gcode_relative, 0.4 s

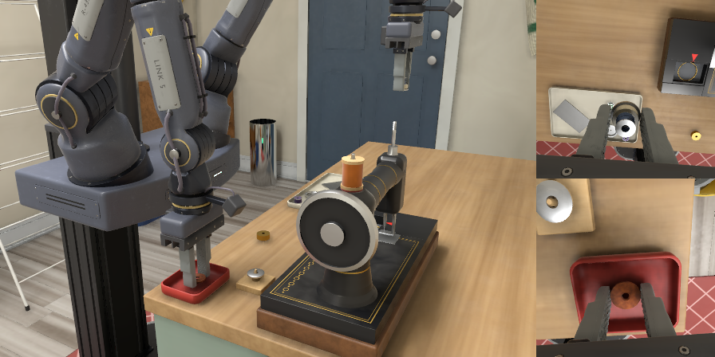R 355 -229 24, 0 0 -100, 2 -100 0, 29. L 562 211 301, 0 0 -100, 0 -100 0, 29. Base. Camera 814 -787 434, -47 82 -32, 87 49 -1

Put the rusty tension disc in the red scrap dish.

T1 G91 G1 X-0.5 Y0.3 Z-5.5 A-0.5 B0.2 C-0.1 S39.9
T2 G91 G1 X0.0 Y0.0 Z0.0 A0.0 B0.0 C0.0 S18.9
